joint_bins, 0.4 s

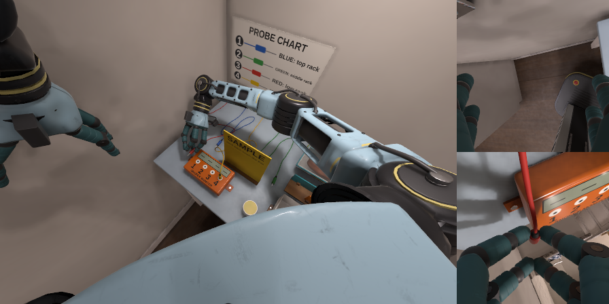R joints 68 15 -79 54 -59 92 19, 445 6 71, -59 53 -60, -80 -43 41, 7, tips 19 -9 131, 19 14 132, -19 7 131, -19 -5 131. L joints 146 39 -109 123 -55 107 0, 325 192 335, 7 42 -90, 30 -87 -39, 112, tips 19 66 131, 19 -66 131, -19 -66 131, -19 66 131. Torso joints 729. Base. Head -20 60. Camera 117 -22 552, 47 -17 -87, -34 -94 0

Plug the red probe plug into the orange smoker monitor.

145 134 114 162 115 115 203 0 128 130 127 128 124 126 128 125 126 128 131 126 128 128 128 128 128 128 128 255 128 128 128 128 128 128 128 128 128 128 128 128 128 128 128 128 128 128
